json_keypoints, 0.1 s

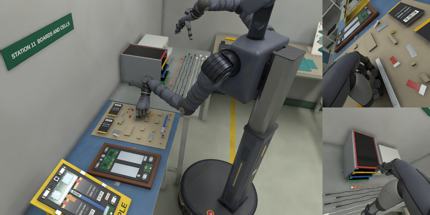R 504 -38 428, 0 0 -100, 100 0 0, 96, tips 15 -12 123, 21 106 124, 4 106 125, -13 107 122, -28 104 102. L 474 316 5, -2 3 -100, 56 -83 -4, 1, tips 18 -34 106, 19 -57 108, 6 -44 67, -10 -40 59, -21 -40 53. Base. Camera -428 1020 957, 57 -55 -61, -67 -74 5
{"right": {"points": [504.2, -37.9, 548.3, 446.2, -37.9, 428.3, 562.2, -37.9, 428.3], "thumb": [14.9, -12.0, 123.1], "index": [21.1, 105.6, 124.2], "middle": [3.9, 106.3, 125.3], "ring": [-12.6, 106.7, 121.6], "little": [-28.2, 104.4, 102.2]}, "left": {"points": [476.3, 312.3, 124.6, 479.6, 307.4, 4.3, 467.8, 324.9, 5.1], "thumb": [17.6, -33.9, 106.4], "index": [18.7, -56.6, 108.3], "middle": [6.4, -43.7, 66.6], "ring": [-9.6, -39.9, 59.1], "little": [-20.9, -40.0, 53.4]}, "base": [0.0, 0.0, 0.000]}

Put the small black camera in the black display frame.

{"right": {"points": [504.3, -37.8, 548.3, 446.3, -37.8, 428.3, 562.3, -37.8, 428.3]}, "left": {"points": [476.5, 312.3, 133.9, 479.5, 307.8, 13.6, 468.2, 324.6, 14.4], "thumb": [18.1, -37.8, 104.7], "index": [19.5, -51.6, 105.8], "middle": [6.4, -43.7, 64.2], "ring": [-9.6, -40.9, 56.8], "little": [-20.6, -39.9, 52.8]}}
